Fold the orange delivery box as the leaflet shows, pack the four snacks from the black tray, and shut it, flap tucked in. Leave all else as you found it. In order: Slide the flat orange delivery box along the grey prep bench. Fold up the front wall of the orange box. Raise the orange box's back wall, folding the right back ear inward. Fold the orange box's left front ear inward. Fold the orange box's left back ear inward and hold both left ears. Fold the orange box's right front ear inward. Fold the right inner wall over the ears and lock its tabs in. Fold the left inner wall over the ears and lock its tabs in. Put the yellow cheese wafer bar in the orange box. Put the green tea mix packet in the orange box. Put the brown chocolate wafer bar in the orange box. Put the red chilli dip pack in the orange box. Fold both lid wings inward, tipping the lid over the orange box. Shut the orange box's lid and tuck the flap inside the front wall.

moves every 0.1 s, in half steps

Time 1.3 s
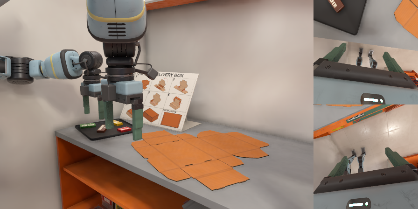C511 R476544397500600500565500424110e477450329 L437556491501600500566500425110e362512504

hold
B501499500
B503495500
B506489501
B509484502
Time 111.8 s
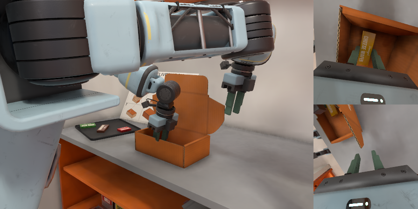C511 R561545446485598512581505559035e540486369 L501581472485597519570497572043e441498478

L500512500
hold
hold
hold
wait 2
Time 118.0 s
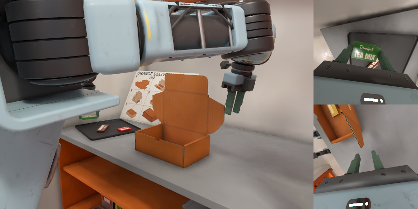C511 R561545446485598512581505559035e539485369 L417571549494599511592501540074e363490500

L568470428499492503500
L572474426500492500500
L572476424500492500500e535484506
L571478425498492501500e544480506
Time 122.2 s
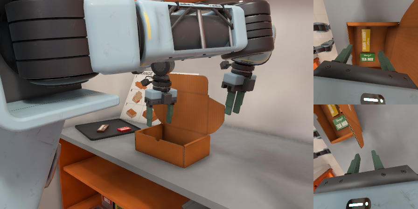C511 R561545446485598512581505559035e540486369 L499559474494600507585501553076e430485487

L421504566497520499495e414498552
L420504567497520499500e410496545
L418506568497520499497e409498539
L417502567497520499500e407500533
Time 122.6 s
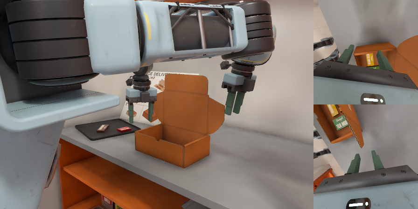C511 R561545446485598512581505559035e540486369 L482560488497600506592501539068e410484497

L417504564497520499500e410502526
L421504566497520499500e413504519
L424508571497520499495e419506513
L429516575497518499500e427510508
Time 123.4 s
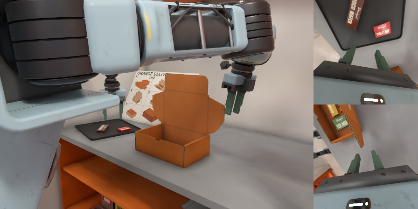C511 R561545446485598512581505559035e540486369 L449567521499600502599501510057e379489502

L441526582497520499500
L439526583497520499500e477512498
L445524577499518498500
L464514548500512500500
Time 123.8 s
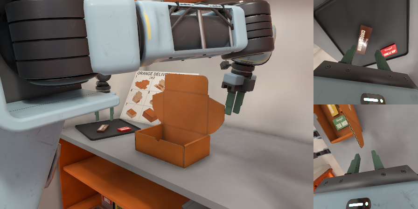C511 R561545446485598512581505559035e540486369 L436572538500600500600500495057e374492502

L490504514501504502497
hold
L502500499
hold
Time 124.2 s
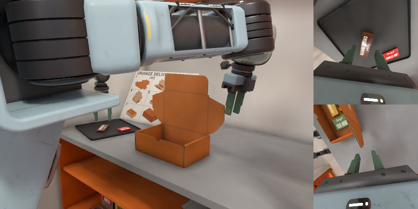C511 R561545446485598512581505559035e540486369 L435573540499600500600501494054e374493502

hold
L501528494499502498496
L501554490
L498552494
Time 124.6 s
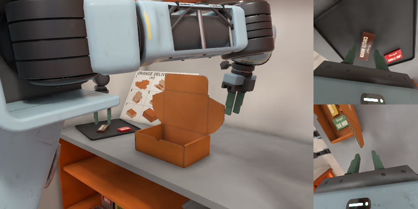C511 R561545446485598512581505559035e540486369 L435579539500600500600500493050e374495502

L499532498500500500480
L500518500
L500508500
hold
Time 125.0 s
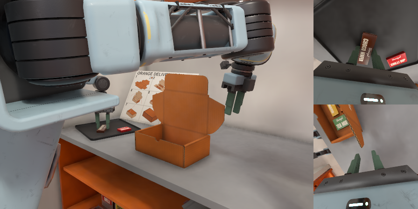C511 R561545446485598512581505559035e540486369 L435583539500600500600500493035e376497502

hold
L502462496500494500494e488476500
L509422487500488500500e481460500
L529420463500482500500e487464499
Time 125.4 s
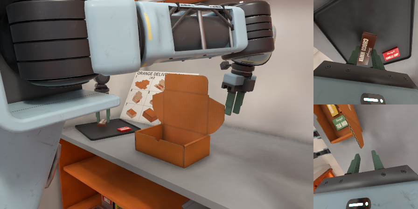C511 R561545446485598512581505559035e540486369 L437573537501600500600499499035e373493502

L548446434500476500500e507474500
L560464419500474500500e520480502
L562470418498476501500e530484502
L561476417498476501500e542486502
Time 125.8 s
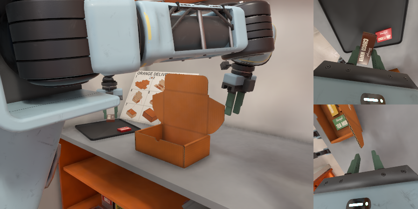C511 R561545446485598512581505559035e540486369 L449565520500600500598500517035e377488502

L564474417500474500500
L565478416500474500500
L567482420500474500500
L573486425500474500500e570488494
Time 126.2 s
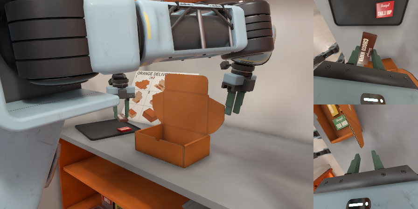C511 R561545446485598512581505559035e539486369 L464560502500600501593500537035e388486502

L578490429499476498500e576490490
L580496433499476498500e580498485
L582498434500474500500e588498478
L582500432500474500500e589500472
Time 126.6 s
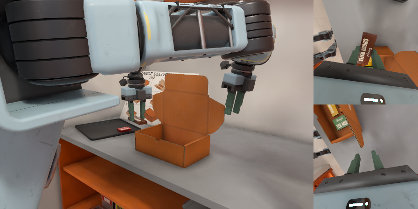C511 R561545446485598512581505559035e540486369 L482559487500600500584500554035e406484498

L581502430500476500500e586502467
L579512434500476500500e585510463
L571528441500476500500e577520461
L549560462499482498500e555536470
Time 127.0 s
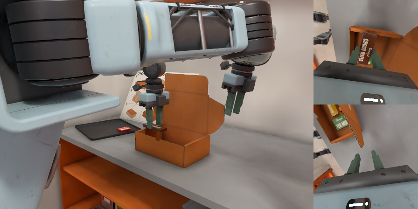C511 R561545446485598512581505559035e540486369 L497562475499600500574501567035e425487490

L525584484501488497500e532548480
L506582498e519548488
L501558502499498498511e507532493
L498534501
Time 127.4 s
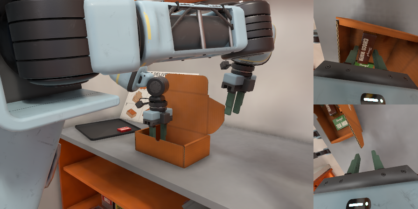C511 R561545446485598512581505559035e540486369 L501579473500600499570500571046e430496487

L500512500
hold
hold
hold
L497454499500512500500
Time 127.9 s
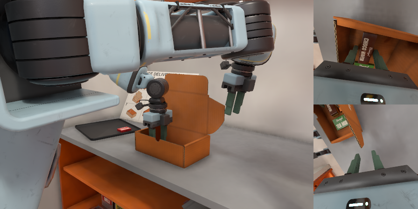C511 R561545446485598512581505559035e539486369 L501580473500600499570500571046e430497487

L494410499500524500500
L489398505502530499500
L479418511501532502503e472450515
L466450524500536500500
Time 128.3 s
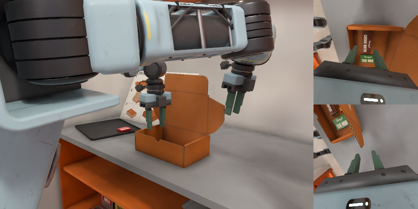C511 R561545446485598512581505559035e539486369 L498561473501600500584499555048e425486490

L451484535500538500500
L445502540498538501500
L445504540498536501500
L445508540500536500500
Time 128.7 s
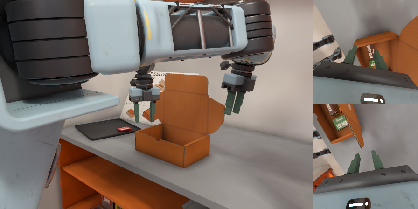C511 R561545446485598512581505559035e539486369 L486559482501600500596500529049e413485496

L448508542500538500503e448498519
L454510548501538502500e455500514
L462510552500538500500e460504511
L470514557500538500500
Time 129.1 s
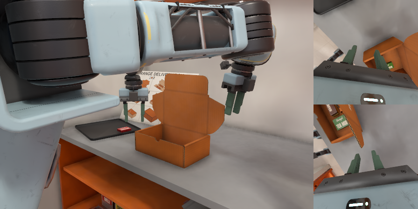C511 R561545446485598512581505559035e540486369 L476561492500600500600500500052e402486500

L475518561500538500500
L478520563500538500500
L478516563500538500504
L478516563500536500500
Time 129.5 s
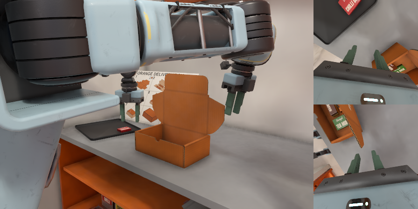C511 R561545446485598512581505559035e539486369 L471565505500600500596500471056e397489501

L478516563502538499500
L478518563502538499500e489504502
L480518562500538500500
L480516562500538500500
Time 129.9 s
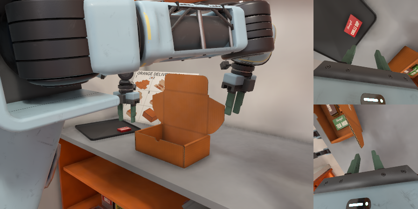C511 R561545446485598512581505559035e540486369 L466569519500600500584499445056e395491501

L478518563500538500503
L478518563502538499500
L481516559502536499500
L487510536502522499500
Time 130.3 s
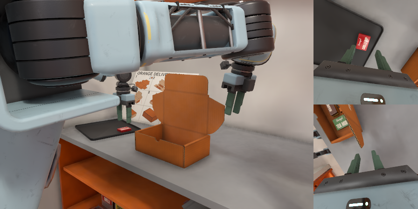C511 R561545446485598512581505559035e540486369 L461572533501600499565499424059e395495501

hold
hold
hold
L501526502501498502495
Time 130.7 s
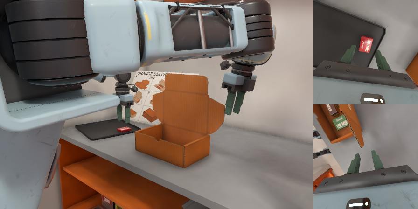C511 R561545446485598512581505559035e540486369 L461573534501600500563499422059e395496501

L502552503
L501552502499500503500
L501532502500500500480
L500516500
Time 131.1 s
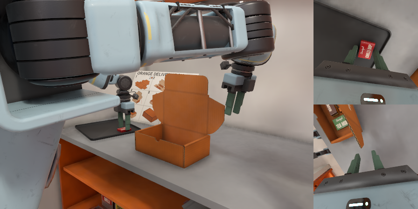C511 R561545446485598512581505559035e540486369 L461582535500600500563500423040e398501500

L499510498
Le504496500
hold
hold
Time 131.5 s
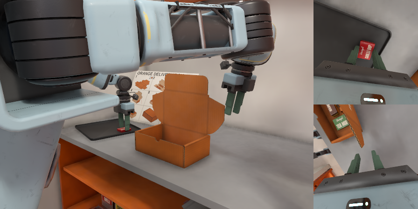C511 R561545446485598512581505559035e539486369 L461582535500600500563500423039e398500500

hold
L501462494498500501504
L507420484498498501500
L521412458
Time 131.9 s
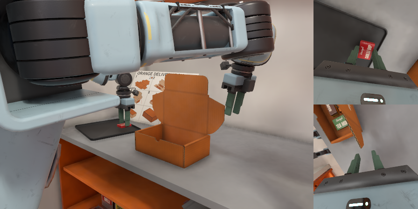C511 R561545446485598512581505559035e540486369 L462574534500600500564500423039e396496501

L531440426501498502500
L541456411501496502500e509470499
L547462406e521470496
L546468405498496501500e529476494
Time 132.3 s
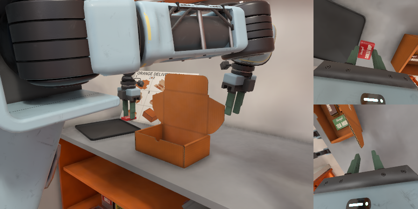C511 R561545446485598512581505559035e540486369 L470563515499600501565501424039e398489501

L550470407e539480490
L559482410e553488486
L567494415500496500500e565496480
L571502417e574502475
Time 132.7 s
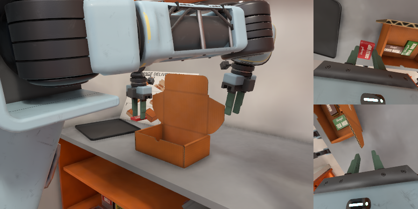C511 R561545446485598512581505559035e540486369 L483559496499600501567501426039e409486498

L575500420499496498500e580502469
L575502420e581506463
L577498420499498498500e579504457
L576500421500498500500e578506451
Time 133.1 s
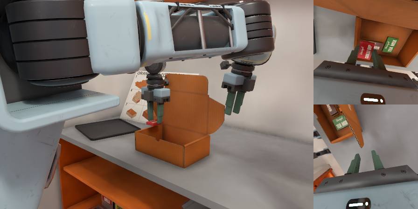C511 R561545446485598512581505559035e540486369 L500559478499600500569500428039e426487490

L576504421500496500500e578510444
L574512423e575516439
L568526431502498499500e567524437
L547560454502498499500e548542448
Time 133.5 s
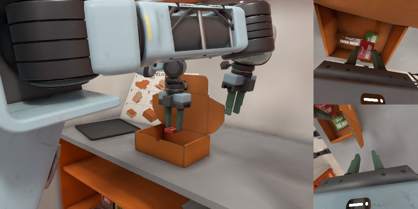C511 R561545446485598512581505559035e540486369 L516562461499600500571501429039e443491476

L524586482501498497500e526552467
L508584497
L501562502499500498511
L498534501
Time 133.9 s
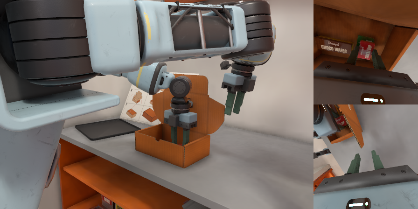C511 R561545446485598512581505559035e539486369 L519578459499600500571500430044e447501471

L498514501
hold
L501502502
hold
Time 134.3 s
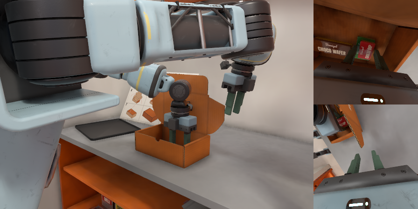C511 R561545446485598512581505559035e539486369 L519580459500600500571500430050e447502470

hold
hold
hold
L497456499
L494412499500500500497
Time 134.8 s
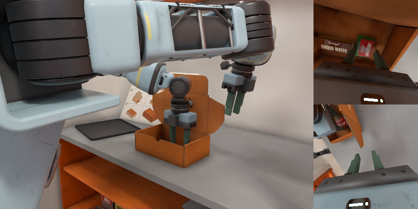C511 R561545446485598512581505559035e539486369 L519574459500600500571500430050e447500471

L490396506500504500500e483434525
L479410516500510500500e474440530
L460438537499520498500e454456548
L443470555498530497500
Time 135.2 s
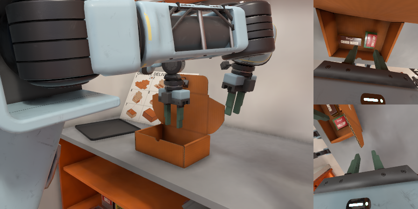C511 R561545446485598512581505559035e540486369 L512557464501600500563499422047e440488479

L436482567497536495500
L436486567497536495500
L435490565498534497500e421492547
L435490562500534496500e424490541
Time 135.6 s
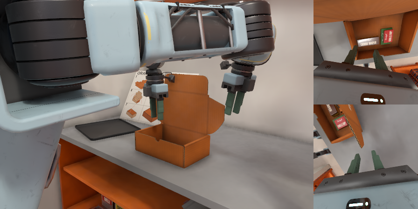C511 R561545446485598512581505559035e540486369 L498554479505600498540496408047e423486492

L436488564500536496500e424494536
L436490564498536497500e425500531
L445488563497534495500e432500524
L456488558497534495497
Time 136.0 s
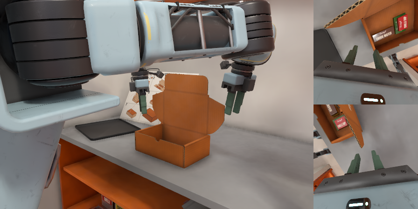C511 R561545446485598512581505559035e540486369 L485552493508600494514493401046e406485499

L479488549500536496500
L499486543500536496500
L513486539500534496500
L517486539498534494495
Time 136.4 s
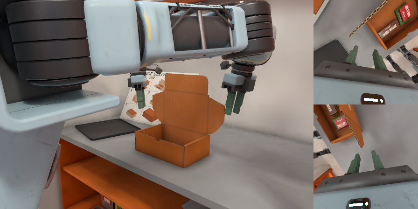C511 R561545446485598512581505559035e540486369 L485549502510599491487493401039e403486499

L517486539498536494500
L516486537500536496497
L516486537500534496500
L517486539498534494497e530496491
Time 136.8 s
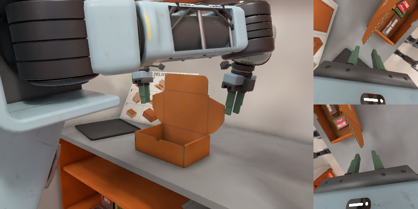C511 R561545446485598512581505559035e540486369 L488546511511599487461492408033e407488498

L517486539498536494500
L515486535500534496500
L508494521501520497500
hold
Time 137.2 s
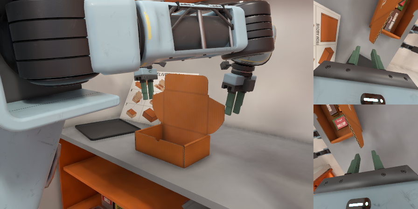C511 R561545446485598512581505559035e539486369 L491543517511598484443493418033e414487496

hold
hold
R476500522502502499493 L522498474503500498494
R453498542502502499478 L540498451504500495479
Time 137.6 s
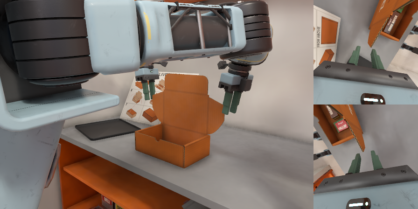C511 R558545449485598513581505558024e539486370 L494543513512598486443495418025e414487496

R448500542502498496500 L540498447504500495500
R460500530504496495500 L529500460502502496500
R476500515 L517500475
R495498503 L505502492502500499500
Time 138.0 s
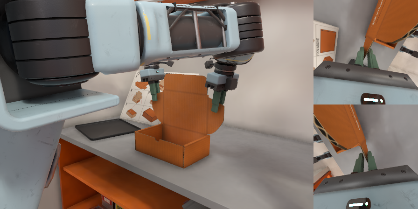C511 R551545454487598514580502560013e537485373 L499543505514598487442498418012e417487495

R500500500
R500500500500500500488 L498500501500500500488
hold
R500500500
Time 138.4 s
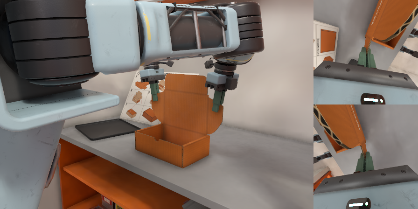C511 R551545454487598514580502560003e537485373 L499543506514598488442498418003e417487495

hold
hold
hold
R495500496502516499500 L497500495500484500500e490490504
R489502493503532498500e516484473 L493500488502468499500
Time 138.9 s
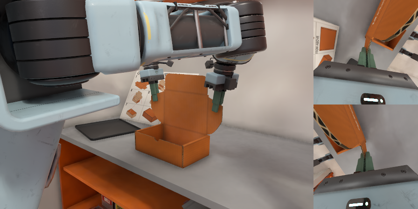C511 R550545454489598515585501553002e537485372 L499543505516598490449499414002e416486495

R487502491503536498500e515480472 L491500486502464499500
R487502494503538498500 L493500485502464499500
R488502496503538498500 L494502487500464500500
R488502496503536498500 L496500486500462500500
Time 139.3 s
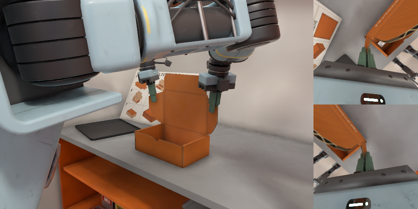C511 R547545452495598519596499527002e540481367 L497543502520598496474502403002e410485497

R488502496503536498500 L496500486500462500500
R486502497502538499500 L497500488500462500500
R487502499502536499500 L499500487500464500500
R487502499503536498500e499484498 L499500487500464500500e502486499
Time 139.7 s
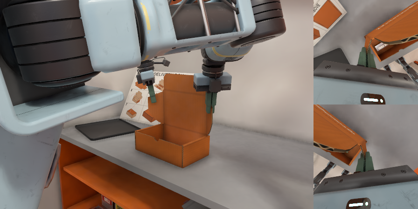C511 R544545452501598521600499500002e541479365 L497543499522598503502503400002e408484498

R488502500503538498500e497482502 L499500487500462500500
R488502500503538498500e497488502 L500502486498462501500
R489502502503536498500e494486506 L501502487498464501500
R488502503503536498500 L501502487498464501500
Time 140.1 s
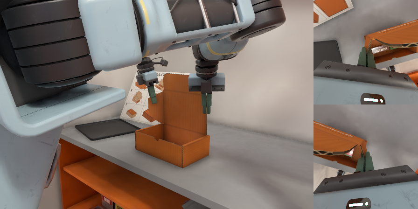C511 R541545452508597521596499472002e540476365 L497544496522597510530503405002e409481497

R488502503503536498500 L501502487500464500500
R489504505503536498500 L501500487499462498500
R489502505503538498500 L504500488497462499500
R490502504503536498500 L505500490497464499500
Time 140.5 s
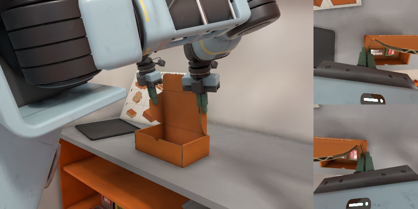C511 R538545453513597520584499446002e539474367 L498544494521597515555501417002e411480496

R492504505505536497500 L504502488499464498500
R490506504508536495500e491486508 L501502487502464496500
R487508499514532491500e493482504 L498506485505468490500
R485512495519528486500e497480495 L494510483511472484500
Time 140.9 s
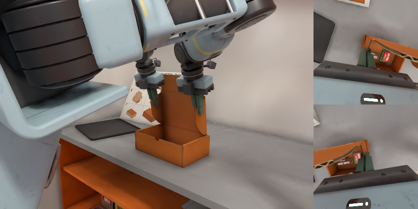C511 R535546453522595523568501427002e537471369 L498545491523594525575499433002e412480496

R485516488523520481500 L488514481516480480500
R485520484526512477500 L484516482519488478500
R486524481526506474500 L481522481521494477500e487504506
R486524481525502472500 L480522484524498478500
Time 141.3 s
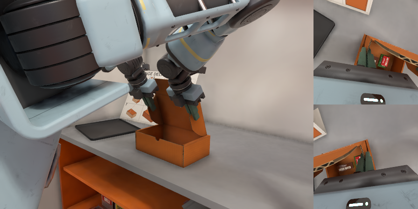C511 R532549451538585536563505423002e538469367 L496548487536584540579496438002e409480497

R488526481523500473500 L481524486525500480500
R490528485523496473500e499518510 L484524489525502480500
R492530484521494470500 L485526491528506480500
R492530484520492471500e505552511 L484528493527508483500
